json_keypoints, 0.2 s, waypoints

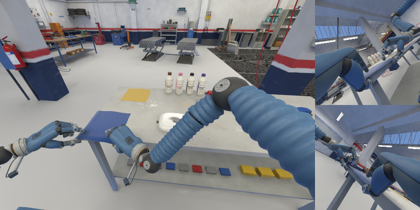R 542 331 4, 44 63 -64, 37 53 76, 21, tips 26 43 198, 27 110 200, 11 70 120, -18 65 107. L 544 540 7, 54 -54 -64, -45 45 -77, 21, tips 26 -43 198, 27 -111 200, 11 -70 120, -18 -65 107. Camera 105 17 588, 81 8 -57, 10 -99 0
{"right": {"points": [489.2, 256.2, 81.7, 534.2, 320.5, -11.3, 549.3, 342.2, 20.1], "thumb": [26.2, 43.0, 198.0], "index": [27.5, 110.2, 200.0], "middle": [10.6, 69.7, 119.6], "ring": [-18.2, 64.7, 107.0]}, "left": {"points": [478.7, 604.4, 83.7, 534.7, 548.8, -9.0, 553.2, 530.2, 22.3], "thumb": [26.4, -43.3, 198.0], "index": [27.5, -110.5, 200.1], "middle": [10.7, -69.8, 119.6], "ring": [-18.4, -64.7, 106.8]}}

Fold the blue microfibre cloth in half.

{"right": {"points": [486.7, 252.2, 94.0, 533.6, 319.5, 5.1, 544.8, 335.5, 28.3], "thumb": [26.4, 49.6, 198.0], "index": [28.8, 100.3, 200.1], "middle": [10.5, 70.3, 120.2], "ring": [-18.7, 64.4, 106.4]}, "left": {"points": [475.8, 608.1, 96.7, 534.1, 550.1, 8.0, 547.9, 536.3, 31.4], "thumb": [26.5, -49.7, 198.0], "index": [28.8, -100.8, 200.2], "middle": [10.6, -69.9, 119.8], "ring": [-18.3, -64.8, 106.9]}}
